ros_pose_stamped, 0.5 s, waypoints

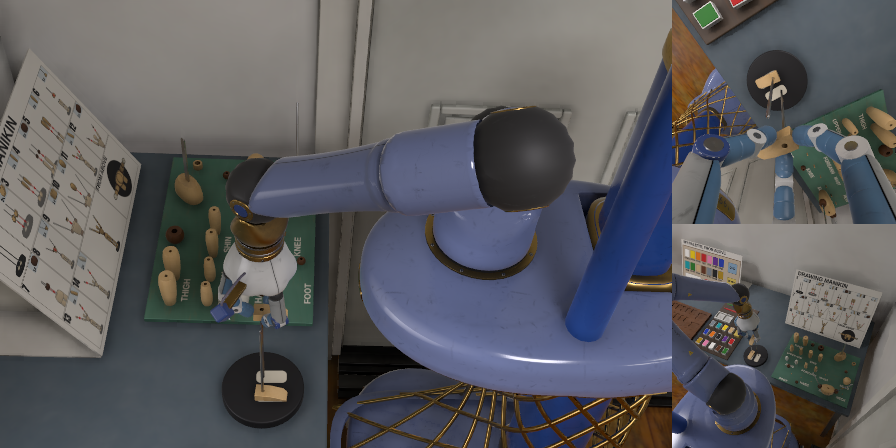R 367 110 194, 1 -7 -100, 53 -85 6, 20, tips 0 -17 146, 15 9 147, -18 10 149. Base. Camera 315 808 1160, -4 -66 -75, -100 1 5
pose: {position: {x: 0.3673, y: 0.1095, z: 0.1939}, orientation: {x: 0.961, y: 0.276, z: -0.005, w: 0.033}}
gripper: {position: 0.0201}
thumb: {thumb_x: 0.0000, thumb_y: -0.0166, thumb_z: 0.1461}
index: {index_x: 0.0146, index_y: 0.0092, index_z: 0.1467}
middle: {middle_x: -0.0175, middle_y: 0.0103, middle_z: 0.1490}
base: {forward: 0.0000, left: 0.0000, turn_left: 0.000}

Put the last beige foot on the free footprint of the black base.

pose: {position: {x: 0.3680, y: 0.1092, z: 0.1236}, orientation: {x: 0.961, y: 0.276, z: -0.005, w: 0.033}}
gripper: {position: 0.0203}
thumb: {thumb_x: 0.0000, thumb_y: -0.0177, thumb_z: 0.1471}
index: {index_x: 0.0179, index_y: 0.0098, index_z: 0.1465}
middle: {middle_x: -0.0139, middle_y: 0.0068, middle_z: 0.1472}
